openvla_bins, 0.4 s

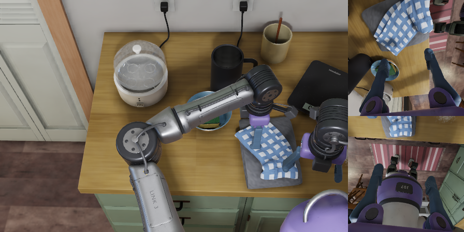R 314 123 998, 5 53 85, 97 18 -17, 100. L 218 36 1201, 5 53 85, 1 85 -53, 84. Camera 1228, -5 -53 -85

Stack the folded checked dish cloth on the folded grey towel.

128 128 128 128 128 128 255 138 125 170 124 98 80 172
